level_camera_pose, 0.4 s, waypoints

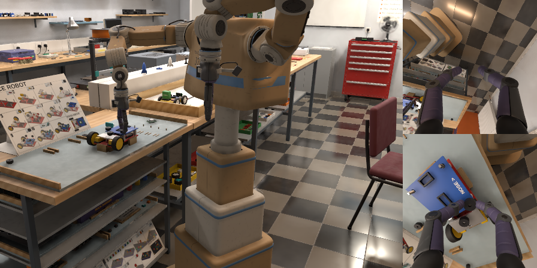R -325 502 1544, 0 100 0, 44 0 -90, 18, tips 0 -18 146, 0 17 146. L 25 287 1044, 0 100 0, -9 0 -100, 31, tips 0 24 146, 0 -23 147. Base. Camera 588, 0 32 95, 100 -2 0
R419625636500600500544500410018t500500500i500500500 L506572511500600500491500400031t500500500i500500500 B500500500

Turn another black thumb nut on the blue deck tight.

R419625636500600500458500409004t500512496i500481492
